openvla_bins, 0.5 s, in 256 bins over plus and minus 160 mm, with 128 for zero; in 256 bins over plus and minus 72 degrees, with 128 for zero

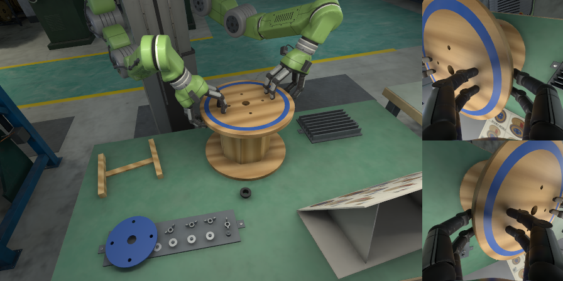R 3 -83 737, 52 50 69, 78 -60 -16, 56, tips 19 -39 147, 18 32 146, -18 32 146, -18 -37 147. L 221 -151 783, -37 78 51, 86 9 50, 56, tips 18 39 146, 18 -33 146, -18 -33 146, -18 36 147. Base. Camera 660, -9 -72 -68

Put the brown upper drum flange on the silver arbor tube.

128 130 131 128 128 128 82 128 128 128 128 128 128 128 128 128 128 128 128 128 131 131 128 128 128 83 128 128 128 128 128 128 128 128 128 128 128 128 128 128 128
